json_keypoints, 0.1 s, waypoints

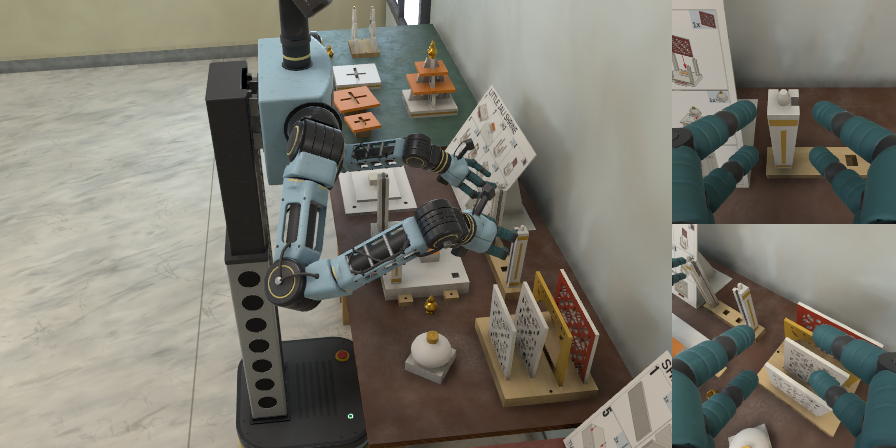R 411 -384 367, 67 48 -57, 58 -82 0, 38, tips 19 -27 131, 19 27 131, -19 27 131, -19 -27 131. L 521 31 195, 84 0 -54, -1 -100 -1, 36, tips 19 26 131, 19 -26 131, -19 -27 131, -19 27 131. Base. Camera 24 -1365 1198, 6 79 -62, 99 -10 -3
{"right": {"points": [330.5, -440.8, 435.7, 394.3, -360.2, 367.4, 427.5, -407.2, 367.3], "thumb": [18.8, -26.8, 131.3], "index": [18.6, 26.9, 130.8], "middle": [-18.6, 26.8, 130.8], "ring": [-18.6, -27.2, 131.4]}, "left": {"points": [420.5, 31.5, 260.3, 521.0, 3.2, 194.8, 521.4, 59.6, 195.2], "thumb": [18.7, 26.4, 131.0], "index": [18.6, -26.2, 131.3], "middle": [-18.6, -26.6, 131.3], "ring": [-18.6, 26.9, 131.1]}, "base": [0.0, 0.0, 0.000]}

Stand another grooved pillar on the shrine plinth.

{"right": {"points": [330.2, -440.6, 436.7, 393.9, -360.5, 368.0, 426.8, -406.7, 368.1], "index": [18.6, 26.1, 130.8], "middle": [-18.6, 26.1, 130.7], "ring": [-18.6, -26.8, 131.0]}, "left": {"points": [440.2, 29.6, 240.6, 540.7, 0.8, 175.1, 541.0, 58.0, 175.5], "thumb": [18.7, 26.6, 131.7], "index": [18.6, -27.0, 131.4], "middle": [-18.6, -26.9, 131.4], "ring": [-18.6, 27.0, 131.6]}, "base": [0.0, 0.0, -0.002]}
